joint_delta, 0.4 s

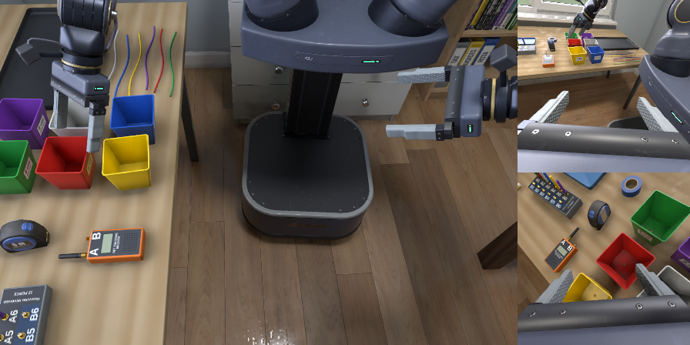R joints 46 24 -1 112 116 3 53, 420 -522 141, 52 -22 -83, -60 -78 -17, 101. L joints 2 41 -6 101 45 74 45, 410 51 244, -29 -87 -41, -96 29 5, 110. Torso joints 537. Camera 882 -180 733, -55 0 -83, -3 100 2

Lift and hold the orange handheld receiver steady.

R158568191472658470547497 L500499500500500501501500
